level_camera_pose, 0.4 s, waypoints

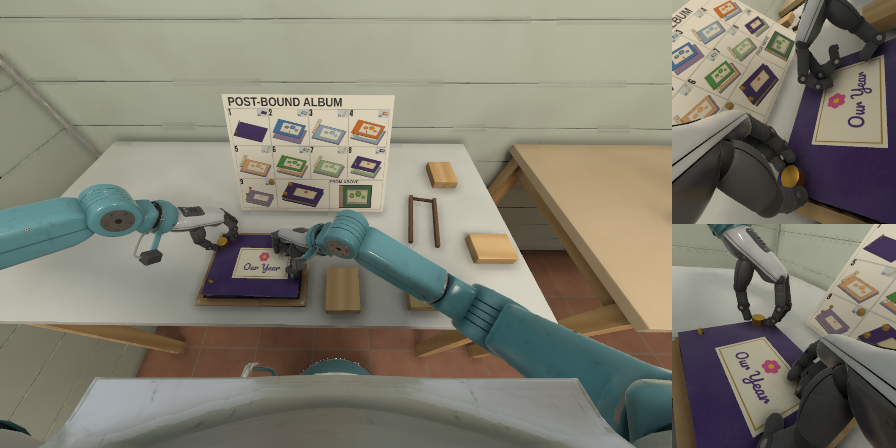R -132 497 241, -41 86 -29, -58 0 82, 29, tips 16 17 107, 16 77 107, 7 44 74. L -284 480 294, -1 100 -1, -70 -1 -71, 29, tips 15 -24 124, 23 -69 125, 6 -68 125. Base. Head 0 54. Camera 1363, 0 81 58, 100 0 0
R467624310459586471442500582029t500500500i500500500m500500500 L429620323499600499430499429029t500500500i500500500m500500500 B500500500 E500500

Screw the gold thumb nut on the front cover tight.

R467625310459587471443500582029t499499500 L429620323500600499487499401029i500499500
